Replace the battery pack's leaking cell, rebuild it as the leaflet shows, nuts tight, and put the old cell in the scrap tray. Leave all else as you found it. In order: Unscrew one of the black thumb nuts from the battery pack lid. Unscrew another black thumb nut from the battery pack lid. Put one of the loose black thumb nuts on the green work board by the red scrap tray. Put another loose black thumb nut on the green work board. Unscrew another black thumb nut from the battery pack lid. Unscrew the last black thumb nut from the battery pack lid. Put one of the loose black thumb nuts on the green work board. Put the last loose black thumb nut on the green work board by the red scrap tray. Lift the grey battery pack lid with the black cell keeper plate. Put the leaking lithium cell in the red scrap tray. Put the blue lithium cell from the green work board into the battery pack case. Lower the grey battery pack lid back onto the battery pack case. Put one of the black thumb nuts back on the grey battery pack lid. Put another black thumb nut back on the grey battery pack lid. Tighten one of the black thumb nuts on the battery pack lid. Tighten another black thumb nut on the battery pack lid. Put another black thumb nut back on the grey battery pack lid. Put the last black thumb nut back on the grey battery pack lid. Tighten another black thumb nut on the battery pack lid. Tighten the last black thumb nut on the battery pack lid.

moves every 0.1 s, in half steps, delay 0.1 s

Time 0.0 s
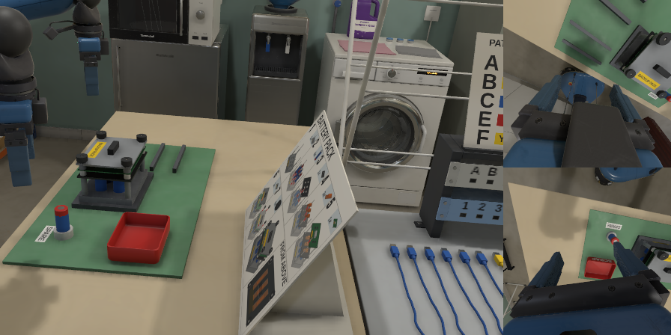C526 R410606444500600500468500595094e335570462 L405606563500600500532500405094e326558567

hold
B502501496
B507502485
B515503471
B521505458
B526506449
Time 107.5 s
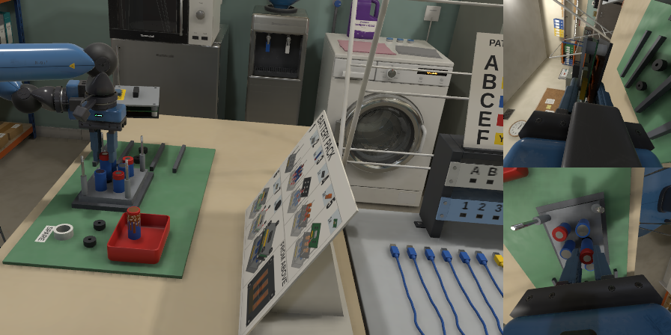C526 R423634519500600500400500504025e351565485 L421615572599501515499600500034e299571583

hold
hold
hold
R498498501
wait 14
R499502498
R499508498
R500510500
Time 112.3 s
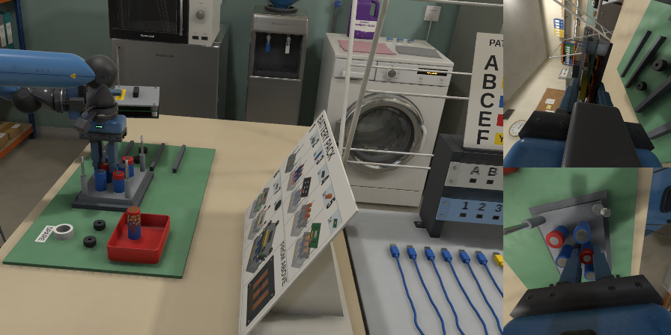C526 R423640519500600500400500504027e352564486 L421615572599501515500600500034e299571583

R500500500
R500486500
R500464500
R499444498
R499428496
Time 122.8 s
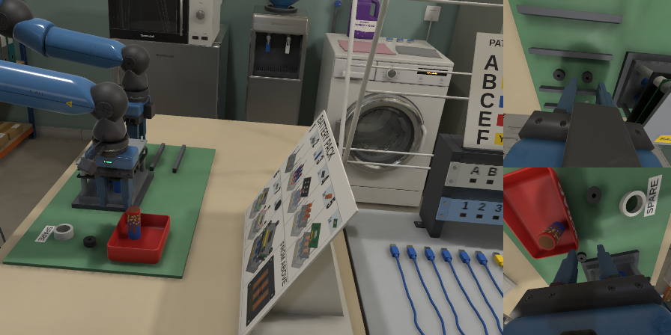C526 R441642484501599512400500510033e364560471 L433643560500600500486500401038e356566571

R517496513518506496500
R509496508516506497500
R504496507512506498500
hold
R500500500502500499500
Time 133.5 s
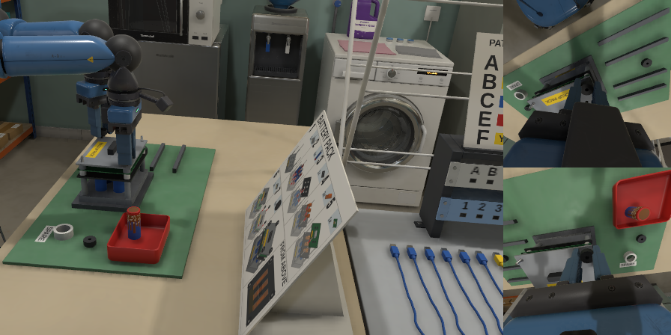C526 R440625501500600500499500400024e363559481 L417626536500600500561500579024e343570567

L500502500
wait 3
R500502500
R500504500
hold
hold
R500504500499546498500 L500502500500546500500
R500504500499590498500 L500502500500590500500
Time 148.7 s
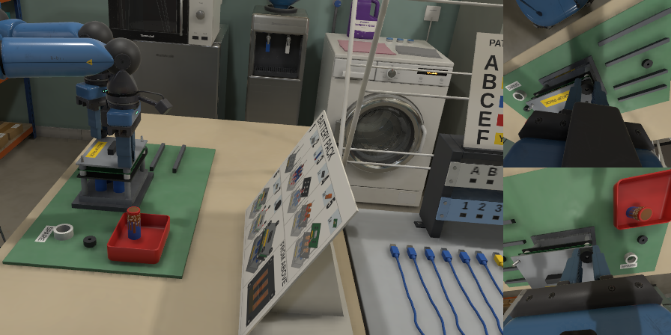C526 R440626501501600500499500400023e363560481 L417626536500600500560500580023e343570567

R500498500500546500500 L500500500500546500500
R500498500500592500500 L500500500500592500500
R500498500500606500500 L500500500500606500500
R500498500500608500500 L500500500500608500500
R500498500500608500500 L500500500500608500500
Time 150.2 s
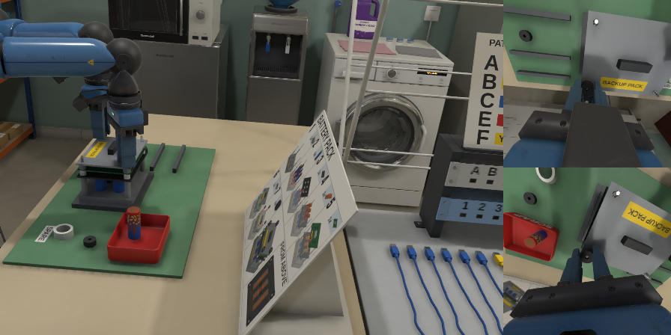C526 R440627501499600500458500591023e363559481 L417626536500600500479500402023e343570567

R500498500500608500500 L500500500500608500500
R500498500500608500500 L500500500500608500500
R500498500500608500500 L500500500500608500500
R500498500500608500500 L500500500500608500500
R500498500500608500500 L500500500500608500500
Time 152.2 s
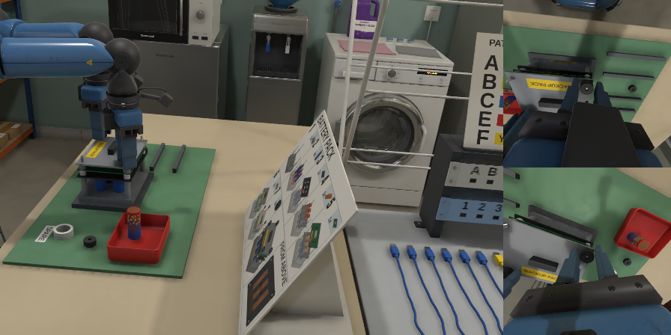C526 R440627501501600501550500413032e363560480 L417627536500600500512500599031e343570567

R500500500500414500500 L500498500500414500500
R500500500500396500500 L498498501500396500500
R499500498500392500500 L500500500500392500500
R499500498500392500500 L500500500500392500500
R500498500500392500500 L500500500500392500500
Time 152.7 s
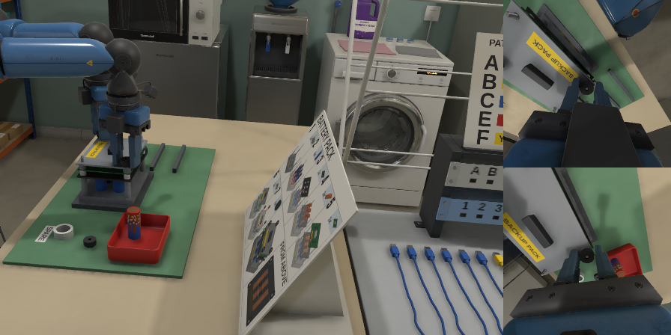C526 R440627501500600501598500480032e363559480 L417627536500600500434500575031e343570567

R498498501500392500500 L498500501500392500500
R498500501500392500500 L498500501500392500500
R500500500500392500500 L499498498500392500500
R500500500500392500500 L499498498500392500500
R500500500500392500500 L500500500500392500500
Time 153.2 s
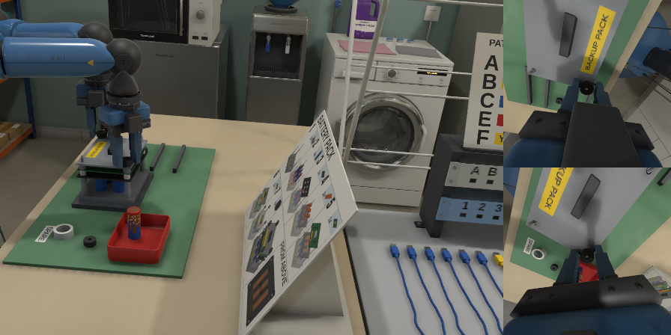C526 R440627501499600501568500574032e363559481 L417626536500600500402500482031e343570567

R500500500500392500500 L500500500500392500500
R500498500499392498500 L500500500500392500500
R498498501500392500500 L500498500500392500500
R498500501500392500500 L498498501498392501500
R500500500500392500500 L500500500498392501500
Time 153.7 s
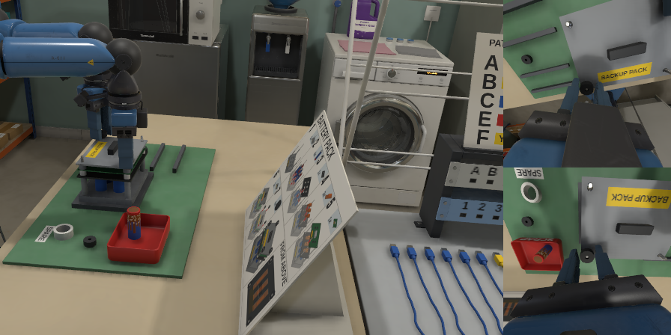C526 R440627501500600500462500593032e363559481 L417626536500600500475500403031e343570567

R500500500500392500500 L500500500500392500500
R500498500500392500500 L500498500500392500500
R500498500500392500500 L500500500500392500500
R500500500500394500500 L500500500500394500500
R500500500500394500500 L500498500500394500500
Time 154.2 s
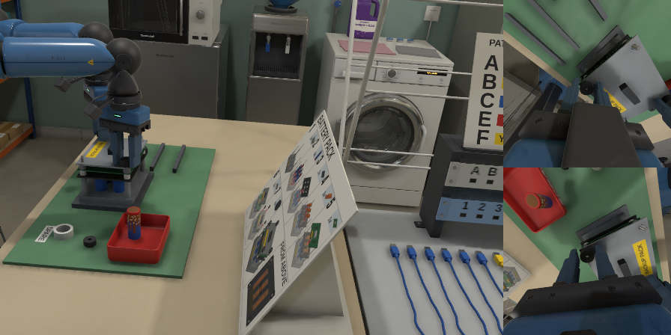C526 R440627501500600500403500525032e363559481 L417627536500600500562500422031e343570567

R500498500500392500500 L498498501500392500500
R500498500500392500500 L500500500500392500500
R500500500500392500500 L500500500500392500500
R500500500499392498500 L500500500500392500500
R500500500499392498500 L500500500500392500500
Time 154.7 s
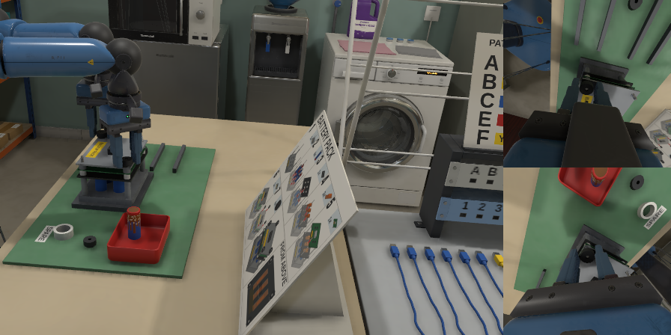C526 R440627501500600499435500424032e363559481 L417627536500600500597500522031e343570567

R498500501500392500500 L500500500500392500500
R498500501500398500500 L500498500499398498500
R500498500500438500500 L498498501499438498500
R500498500500478500500 L498500501500480500500
hold
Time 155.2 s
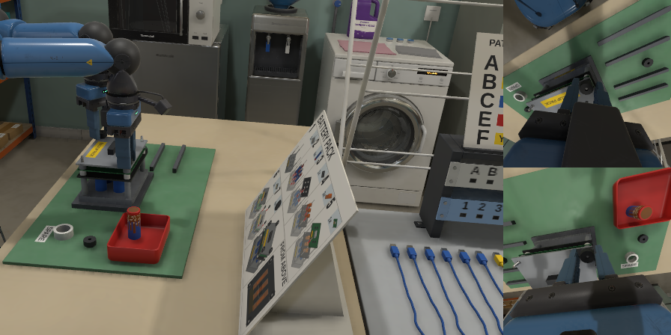C526 R440626501501600500500500400032e363560481 L417627536500600500561500579031e343570567

R499500498500502500469 L500500500500500500469
hold
R500500500
hold
hold
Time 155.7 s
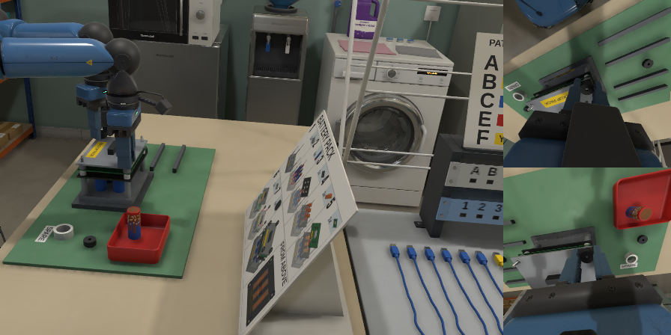C526 R440627501501600500499500400024e363560481 L417627536500600500561500579024e343570567

hold
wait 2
R500500500500544500500 L500498500500546500500
R500500500500590500500 L500498500500592500500
R500500500500606500500 L500498500502606499500
R500500500500608500500 L500498500502606499500
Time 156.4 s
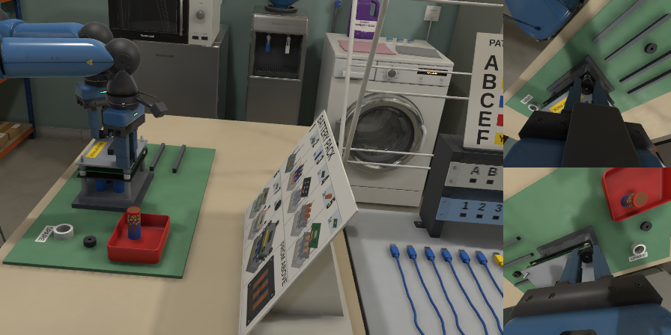C526 R440627501501600500457500410024e363559481 L417627536500600500589500546024e343570567

R500500500500608500500 L500498500500608500500
R500500500500608500500 L500498500500608500500
R500500500500608500500 L500498500500608500500
R500500500500608500500 L500500500500608500500
R500500500500610500500 L500498500500610500500
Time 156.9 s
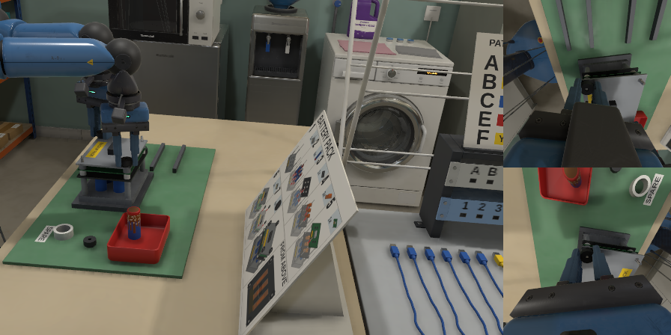C526 R440627501500600499400500490024e363559481 L417627536500600500585500448024e343570567

R500500500500608500500 L500498500500608500500
R500500500500608500500 L500498500500608500500
R500500500500608500500 L500498500500608500500
R500500500500608500500 L500500500500608500500
R500500500500608500500 L500500500500608500500
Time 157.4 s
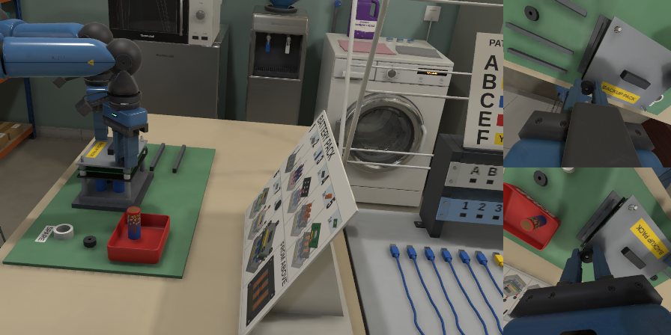C526 R440627501499600500433500574024e363559481 L417627536500600500509500400024e343570567

R500500500500608500500 L500498500500608500500
R500500500500608500500 L500498500500608500500
R500500500500608500500 L500498500500608500500
R500500500500608500500 L500498500500608500500
R500500500500608500500 L500500500500608500500
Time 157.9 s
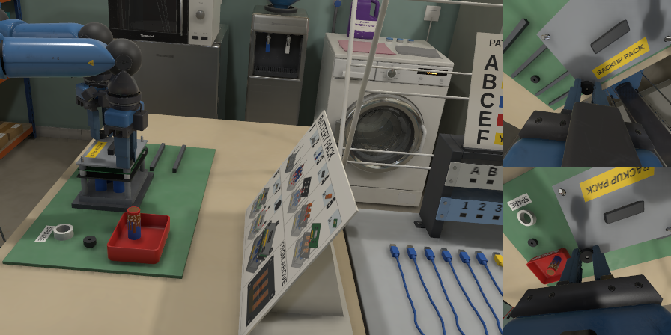C526 R440627501499600500529500596024e363559481 L417627536500600500420500441024e343570567

R500500500500608500500 L500500500500608500500
R500500500500608500500 L500498500500608500500
R500500500500608500500 L500498500500608500500
R500500500500608500500 L500498500500608500500
R500500500500608500500 L500498500500608500500
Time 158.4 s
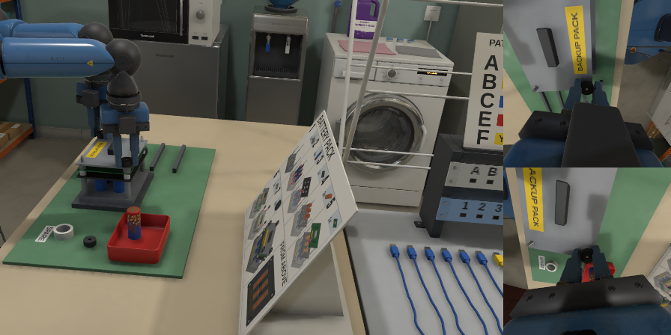C526 R440627501500600501597500525024e363559481 L417627536500600500408500538024e343570567

R500500500500608500500 L500500500500608500500
R500500500500608500500 L500500500500608500500
R500500500500608500500 L500498500500608500500
R500500500500600500510 L500498500500600500510
R500500500500562500507 L500498500500562500507
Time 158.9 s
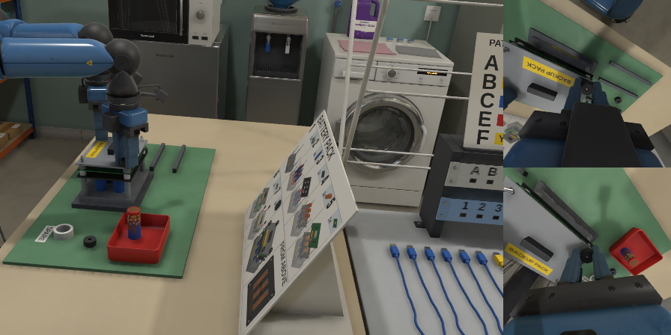C526 R440627501501600500564500423024e363560481 L417627536500600500495500600024e343570567

R500500500500522500500 L500498500500522500500
hold
hold
hold
R498498501500492500500 L498500501500492500500
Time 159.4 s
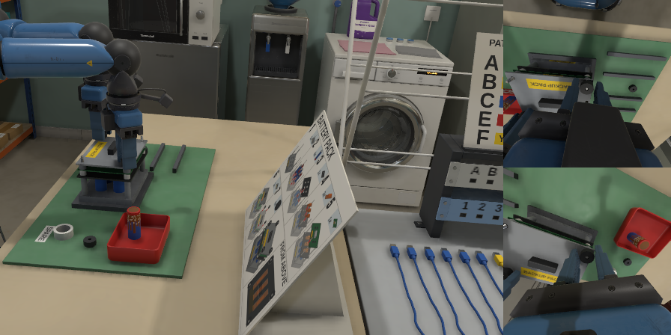C526 R440627501501600500549500413031e363560481 L417627536500600500513500599031e343570567

R498498501500454500500 L498500501500454500500
R500500500500414500500 L500500500500414500500
R500500500500398500500 L500500500500396500500
R500498500500394500500 L500500500500394500500
R500498500500392500500 L500500500500394500500
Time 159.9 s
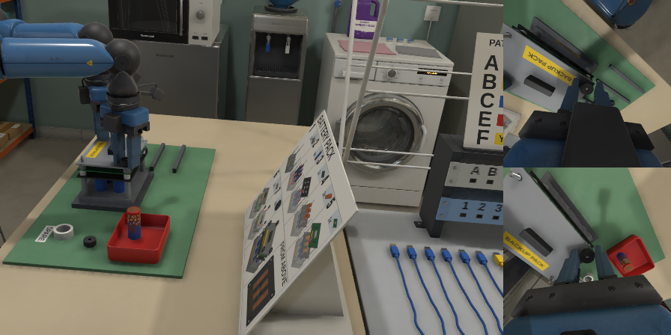C526 R440627501500600500595500469031e363559481 L417627536500600500442500582031e343570567

R499500498500392500500 L500500500500394500500
R497500499500394500500 L500498500500392500500
R498500501500394500500 L497498499500392500500
R500500500500392500500 L497500499500394500500
R500498500500392500500 L500500500500394500500
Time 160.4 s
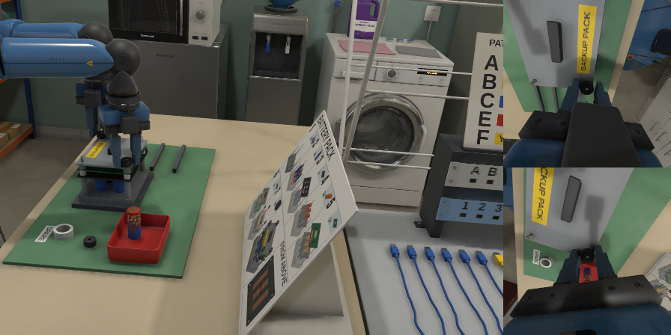C526 R440627501500600501582500557031e363559481 L417627536500600500400500504031e343570567

R500498500500394500500 L501500502500392500500
R500500500500394500500 L500500500500392500500
R500500500500394500500 L500500500498394501500
R500498500500394500500 L500498500498394501500
R500498500500392500500 L500498500500394500500
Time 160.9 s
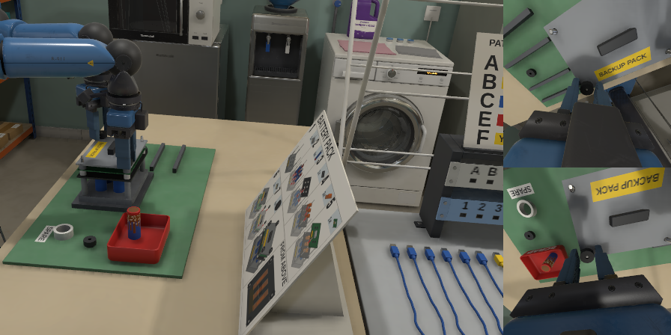C526 R440627501499600500495500600031e363559481 L417627536500600500444500417031e343570567

R500500500500392500500 L500500500500394500500
R500500500499394498500 L498500501500392500500
R500500500499402498500 L498500501500400500500
R498500501500438500500 L500498500500438500500
hold
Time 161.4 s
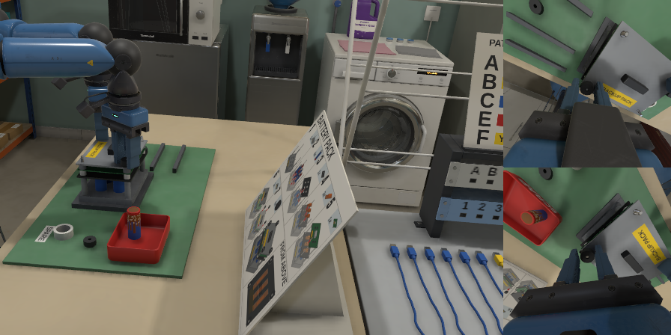C526 R440627501500600500416500554031e363559481 L417627536500600500535500406031e343570567

hold
R500498500500500500469 L500500500500500500469
hold
hold
hold
hold
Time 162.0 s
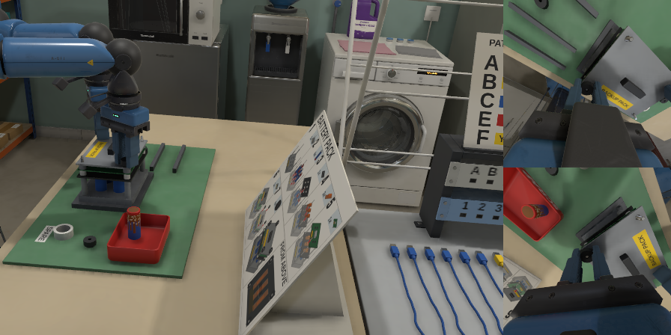C526 R440627501500600500414500551023e363559481 L417627536500600500539500408022e343570567

hold
R500500500500508500500 L498500501500508500500
R500500500500542500500 L498500501500544500500
R499500498500580500500 L498500501500582500500
R499500498500598500500 L498500501500598500500
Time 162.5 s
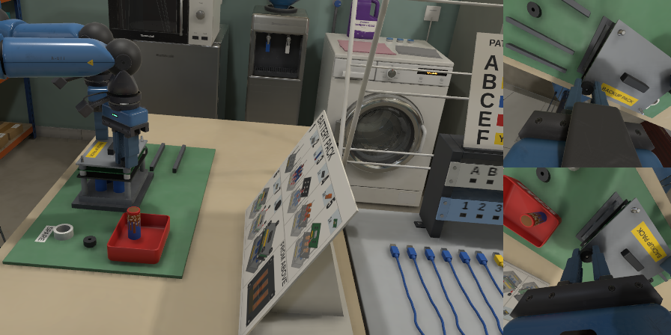C526 R440627501500600500434500575022e363559481 L417627536500600500508500400022e343570567

R500500500500602500500 L498500501500600500500
R500500500500602500500 L498500501500602500500
R500500500500602500500 L498500501500602500500
R500500500500602500500 L498500501500602500500
R498500501500600500500 L498500501500602500500
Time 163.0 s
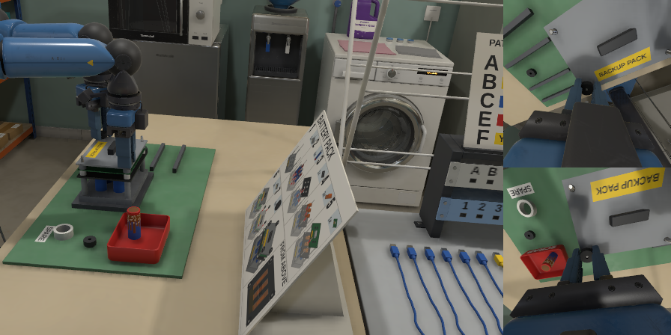C526 R440627501500600500515500599022e363559481 L417627536500600500429500430022e343570567

R498500501500602500500 L498500501500602500500
R498500501500602500500 L498500501501600502500
R500500500500600500500 L501500502501600502500
R500500500500602500500 L501500502500602500500
R500500500500602500500 L501500502500602500500
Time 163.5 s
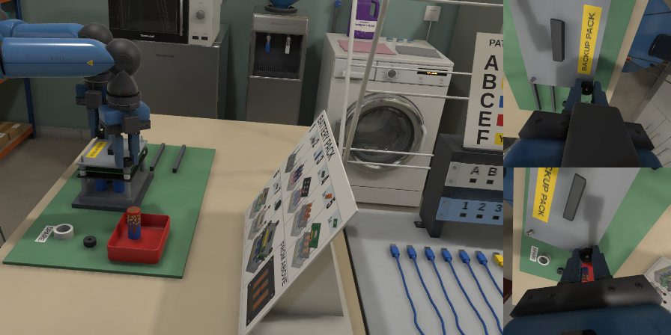C526 R440627501500600500589500545022e363559481 L417627536500600500402500518022e343570567

R500500500500602500500 L501500502500602500500
R500500500500602500500 L501500502500604500500
R500500500502598499500 L500500500500598500500
R500500500502562499500 L500500500500562500500
R500500500500524500500
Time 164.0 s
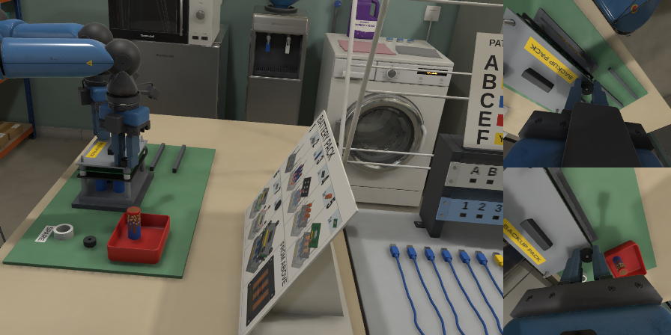C526 R440627501500600501591500459023e363559481 L417627536500600500452500588022e343570567

hold
hold
R500500500500504500516 L500500500500504500516
hold
hold
hold
